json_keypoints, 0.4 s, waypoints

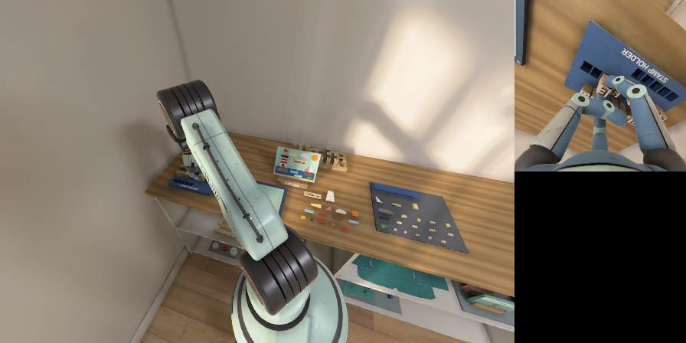R 421 -385 70, -12 -5 -99, 99 0 -12, 26, tips 0 28 102, 15 8 150, -15 8 150. Base. Head -73 46. Camera -8 133 728, 20 -67 -72, -96 -28 0
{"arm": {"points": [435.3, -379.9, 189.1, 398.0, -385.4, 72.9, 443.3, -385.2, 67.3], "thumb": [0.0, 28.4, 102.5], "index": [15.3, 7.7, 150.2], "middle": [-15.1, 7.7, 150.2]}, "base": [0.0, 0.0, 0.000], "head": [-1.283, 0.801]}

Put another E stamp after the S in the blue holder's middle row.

{"arm": {"points": [436.4, -379.5, 178.0, 406.4, -385.0, 60.9, 437.2, -384.9, 57.1], "thumb": [0.0, 28.4, 101.7], "index": [9.5, 6.9, 148.5], "middle": [-9.4, 6.9, 148.5]}, "head": [-1.281, 0.800]}
